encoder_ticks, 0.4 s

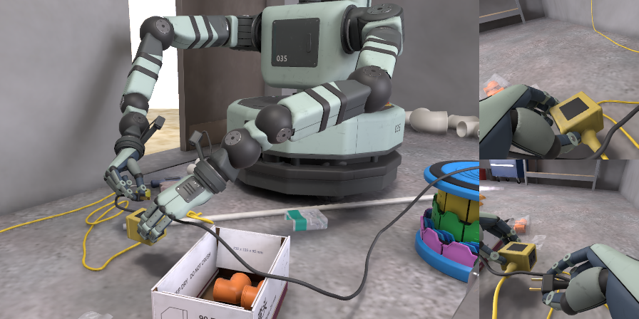R joints 93 17 25 71 -24 8 -2, 630 -64 108, 5 71 -70, 100 -5 3, 8, tips 8 25 105, 21 53 106, 6 38 52, -9 36 47. L joints 61 19 110 51 29 10 -65, 674 48 93, 4 -60 -80, -100 -7 1, 36, tips 15 -21 104, 17 -71 107, 3 -69 106, -10 -65 102. Torso joints 19. Camera 1106 563 382, -77 -59 -25, -61 79 1
3108,2244,2329,2861,1780,2143,2023,8,8,25,105,21,53,106,6,38,52,-9,36,47,2746,2264,3296,2630,2378,2163,1308,36,15,-21,104,17,-71,107,3,-69,106,-10,-65,102,19

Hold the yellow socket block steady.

3013,2187,2362,2621,1782,2016,2078,0,15,46,98,17,33,98,6,38,52,-9,36,46,2757,2267,3288,2621,2400,2121,1293,22,17,-54,89,17,-55,105,4,-47,101,-10,-64,102,19
